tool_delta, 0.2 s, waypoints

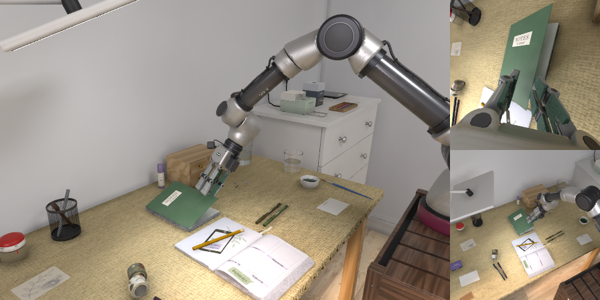R -53 477 991, -51 83 -21, 59 51 62, 32. Camera 563, 0 33 94, 100 -1 0

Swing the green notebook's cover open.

R502483491500500500499
